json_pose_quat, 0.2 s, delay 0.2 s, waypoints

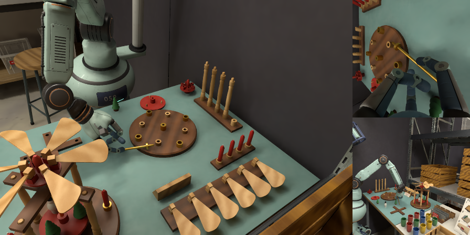R 435 -107 851, 28 58 -77, -32 -69 -64, 31, tips 0 29 103, 18 11 147, -18 10 147. Base. Camera 1016 -296 1432, -65 44 -62, 54 84 4
{"arm": {"position": [0.435, -0.107, 0.851], "rotation": [0.332, -0.917, 0.206, -0.079], "gripper": 0.031, "thumb": [0.000, 0.029, 0.103], "index": [0.018, 0.011, 0.147], "middle": [-0.018, 0.010, 0.147]}, "base": [0.000, 0.000, 0.000]}

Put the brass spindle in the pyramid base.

{"arm": {"position": [0.435, -0.107, 0.833], "rotation": [0.329, -0.918, 0.206, -0.078], "gripper": 0.030, "index": [0.018, 0.010, 0.147]}, "base": [-0.001, 0.000, 0.000]}
